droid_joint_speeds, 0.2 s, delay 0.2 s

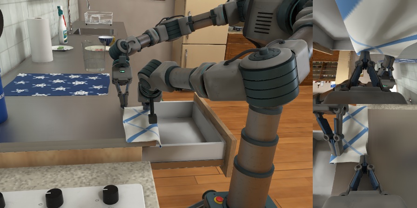R joints 70 25 -84 74 -68 54 -63, 542 21 929, -7 71 -70, 99 11 1, 0. L joints 70 44 -90 102 -76 42 -47, 465 48 930, 2 -71 -71, 100 2 1, 0. Torso joints 421. Base. Camera 536 902 1290, -11 -92 -38, -99 11 4

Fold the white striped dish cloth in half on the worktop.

[0.00, 0.00, 0.00, 0.00, 0.00, 0.00, 0.00, 1.00, 0.06, 0.04, 0.03, 0.06, 0.02, 0.05, 0.05, 1.00, 0.000, 0.000, 0.000, 0.00]
